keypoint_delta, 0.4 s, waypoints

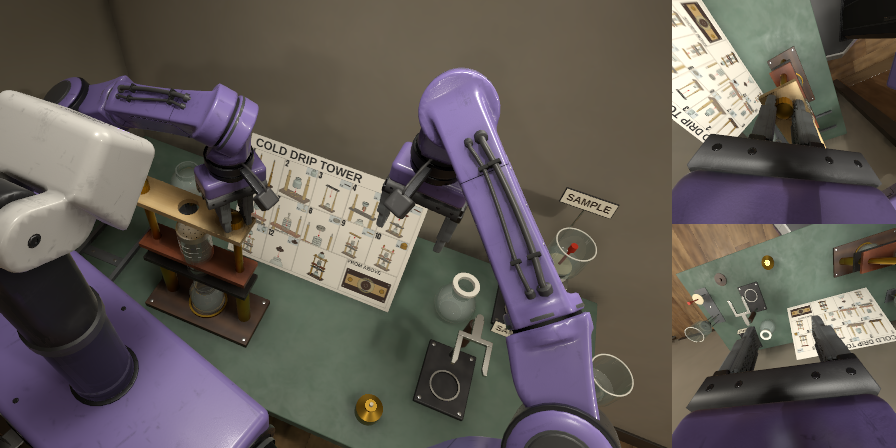R 162 526 401, 0 100 0, -90 0 44, 74. L -97 652 492, 1 100 -1, -86 0 -52, 25. Base. Camera 1729, 8 79 60, 99 -11 0

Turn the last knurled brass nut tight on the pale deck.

R500500501 L499500499500500485499500520 B500500500
